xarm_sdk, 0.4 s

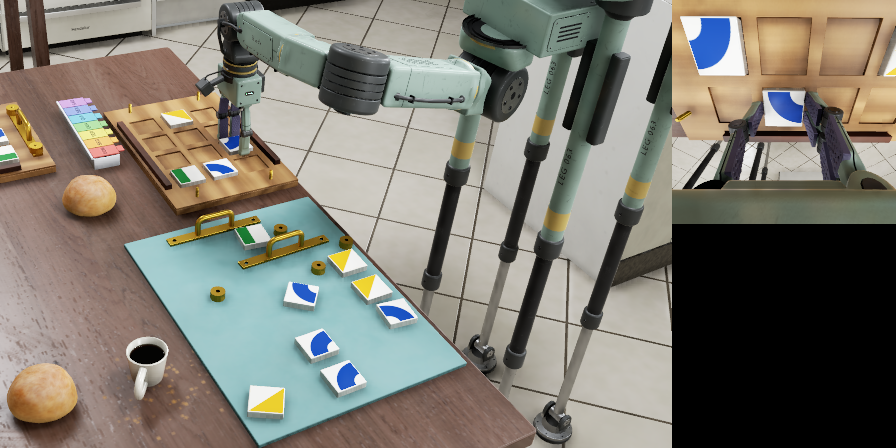R 553 -311 37, 0 0 -100, -5 -100 0, 53. Base. Camera 1369 1023 986, -51 -63 -59, -82 57 11
arm.set_servo_cartesian([553.1, -310.6, 36.7, -179.9, 0.2, -3.1])
arm.set_gripper_position(377)
base.move(0.0, 0.0, 0.0)

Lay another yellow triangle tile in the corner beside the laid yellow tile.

arm.set_servo_cartesian([554.4, -288.3, 60.4, -179.9, 0.2, -5.7])
base.move(-0.2, 0.1, 0.0)
